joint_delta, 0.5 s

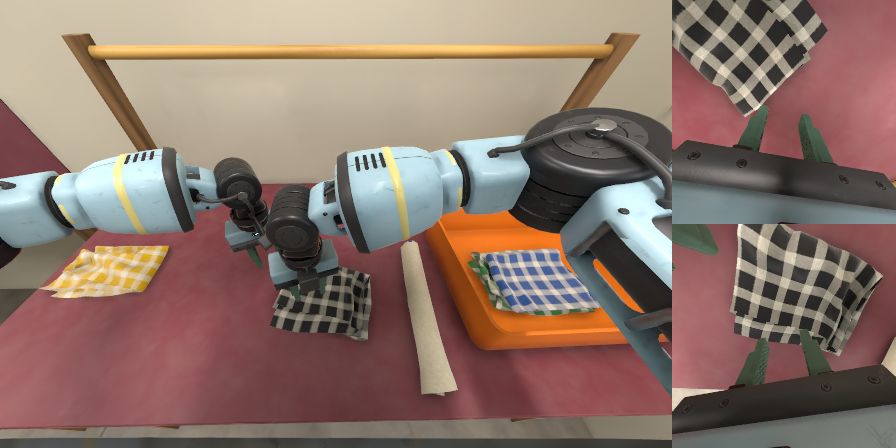R joints 127 2 -107 96 98 -73 73, 423 55 896, 2 -1 -100, 31 -95 2, 40. L joints 119 36 -101 99 -86 78 82, 510 156 887, -3 -7 -100, -35 93 -5, 40. Torso joints 408. Base. Head 0 45. Camera 194 0 1317, 71 0 -70, 0 -100 0

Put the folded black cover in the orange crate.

R472391494357506482625513 L476438512392513512275513 T502 B500500500
